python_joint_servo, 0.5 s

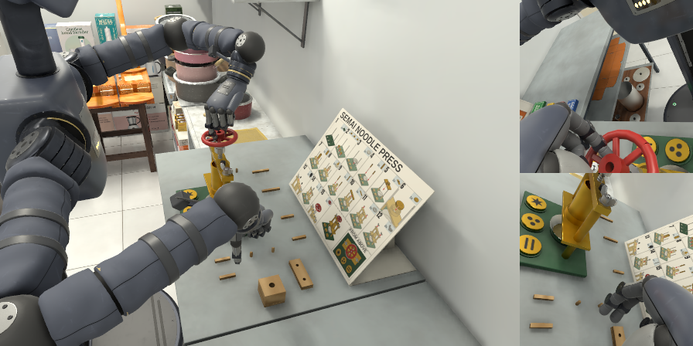R joints 123 97 -119 121 110 -64 -36, 389 -341 170, 0 1 -100, 53 85 1, 59, tips 15 10 124, 24 84 125, 6 84 125, -10 40 66, -21 39 59. L joints 103 14 -89 83 138 -86 -75, 420 -43 271, 0 0 -100, 81 58 0, 11, tips 17 -29 124, 15 -65 125, 6 -45 62, -10 -43 56, -22 -42 51. Torso joints 637. Base. Camera 224 -850 726, 29 76 -57, 94 -34 4
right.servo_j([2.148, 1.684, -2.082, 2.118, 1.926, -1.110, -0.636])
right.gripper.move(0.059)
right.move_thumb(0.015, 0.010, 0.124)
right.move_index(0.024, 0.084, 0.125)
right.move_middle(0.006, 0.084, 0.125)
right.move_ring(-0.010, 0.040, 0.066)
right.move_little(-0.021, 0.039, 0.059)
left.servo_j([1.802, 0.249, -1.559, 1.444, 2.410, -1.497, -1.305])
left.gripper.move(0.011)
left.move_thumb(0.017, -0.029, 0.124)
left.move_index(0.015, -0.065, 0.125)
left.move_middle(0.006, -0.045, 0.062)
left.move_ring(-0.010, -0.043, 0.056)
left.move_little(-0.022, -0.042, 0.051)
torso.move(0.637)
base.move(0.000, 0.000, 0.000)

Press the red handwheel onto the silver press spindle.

right.servo_j([2.148, 1.684, -2.081, 2.120, 1.921, -1.111, -0.630])
right.gripper.move(0.060)
right.move_little(-0.022, 0.040, 0.059)
left.servo_j([1.798, 0.226, -1.569, 1.410, 2.417, -1.533, -1.302])
left.gripper.move(0.000)
left.move_thumb(0.016, -0.054, 0.115)
left.move_index(0.020, -0.038, 0.114)
left.move_middle(0.006, -0.045, 0.063)
left.move_ring(-0.010, -0.042, 0.056)
